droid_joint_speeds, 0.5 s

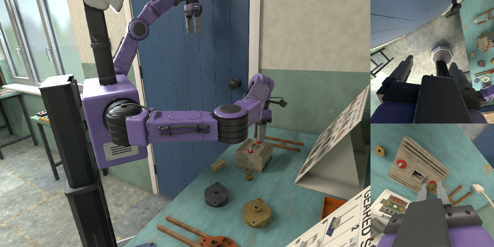R joints 89 34 94 81 -53 -115 -88, 578 -164 98, 0 0 -100, 13 99 0, 24. L joints 153 6 1 35 66 -162 68, 509 300 503, 0 0 -100, 0 -100 0, 94. Torso joints 671. Base. Camera 25 -925 543, 29 88 -37, 94 -34 -8

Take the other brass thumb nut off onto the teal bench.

[-0.13, -0.02, 0.21, -0.01, -0.04, -0.18, -1.27, 1.00, 0.00, 0.00, 0.00, 0.00, 0.01, -0.01, 0.01, 0.00, 0.000, 0.000, 0.000, 0.000]
